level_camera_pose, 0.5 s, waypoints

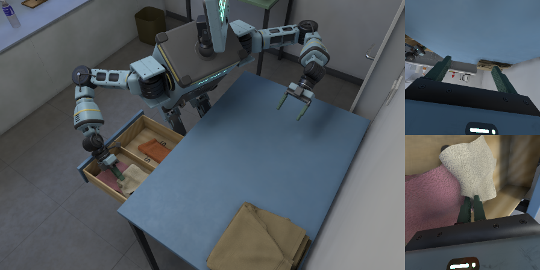R -414 1257 778, 51 74 -44, 63 -67 -39, 8. L 353 1026 960, -53 61 -59, 74 -1 -67, 90. Base. Camera 1962, -2 77 63, 100 3 0
R396814445551574456563433461008 L588757490447561441574499433090 B500500500

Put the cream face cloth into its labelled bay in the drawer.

R397814444551574456563433460020
